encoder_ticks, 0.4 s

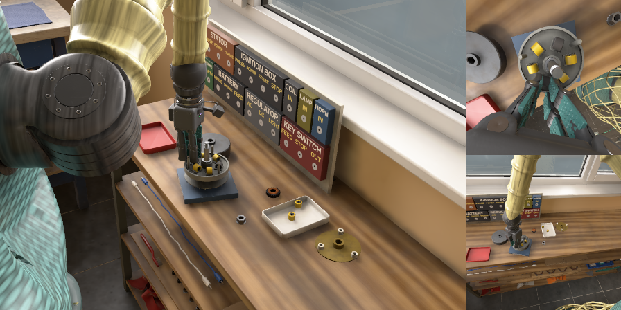R joints 123 13 -1 109 -26 -15 -58, 666 -314 94, 0 0 -100, -95 30 0, 14. Torso joints 770. Base. Camera -564 -397 898, 84 -2 -55, -1 -100 2
3446,2193,2042,3291,1748,1881,1389,14,770,0,0,2048

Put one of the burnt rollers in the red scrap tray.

3470,2195,2041,3302,1748,1868,1388,12,770,0,0,2048
